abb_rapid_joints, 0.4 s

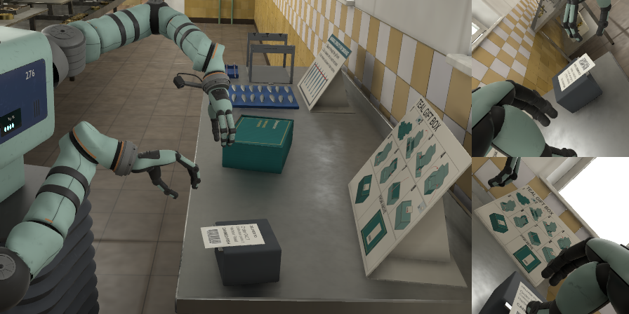R joints 45 35 -55 135 27 -99 92, 424 -16 158, 49 20 -85, 79 31 53, 30, tips 13 18 104, 18 60 105, 4 61 105. L joints 80 86 -78 120 111 -39 3, 450 192 186, 8 -11 -99, -57 81 -14, 40, tips 13 -13 105, 18 -66 105, 3 -65 105. Torso joints 299. Base. Camera 696 -899 610, -17 91 -39, 98 20 3
T_ROB_R: MoveAbsJ [45.1,34.5,-55.3,135.4,27.0,-98.8,92.0], vmax, fine, tool0;
T_ROB_R: g_MoveTo 30.1;
T_ROB_R: Set_thumb [13.0,17.9,104.1];
T_ROB_R: Set_index [17.8,60.5,105.0];
T_ROB_R: Set_middle [3.6,60.9,105.1];
T_ROB_L: MoveAbsJ [79.7,86.0,-77.8,120.2,110.6,-38.8,3.0], vmax, fine, tool0;
T_ROB_L: g_MoveTo 40.2;
T_ROB_L: Set_thumb [12.6,-12.8,104.7];
T_ROB_L: Set_index [17.6,-65.8,105.5];
T_ROB_L: Set_middle [3.3,-65.2,105.0];
Set_torso [299.1];
Set_base [0.0,0.0,0.0];

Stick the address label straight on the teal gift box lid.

T_ROB_R: MoveAbsJ [45.3,34.2,-55.4,135.2,27.0,-99.0,92.0], vmax, fine, tool0;
T_ROB_R: g_MoveTo 30.3;
T_ROB_R: Set_thumb [13.1,17.8,104.0];
T_ROB_R: Set_index [17.7,60.6,105.0];
T_ROB_R: Set_middle [3.6,61.1,105.1];
T_ROB_L: MoveAbsJ [79.4,86.2,-77.8,120.1,111.1,-38.7,2.3], vmax, fine, tool0;
T_ROB_L: g_MoveTo 39.7;
T_ROB_L: Set_thumb [12.4,-12.0,104.2];
T_ROB_L: Set_index [17.6,-65.7,105.5];
Set_base [2.3,-49.1,0.0];
